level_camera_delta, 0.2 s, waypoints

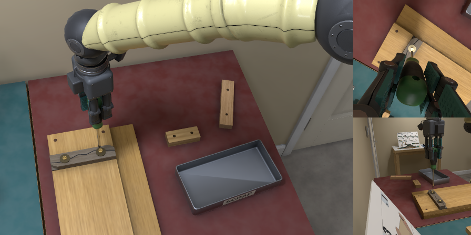R -109 850 603, -1 100 0, 52 1 -85, 31. Base. Camera 1099, 7 82 57, 100 -8 0

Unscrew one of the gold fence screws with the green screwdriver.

R502513501500506500469
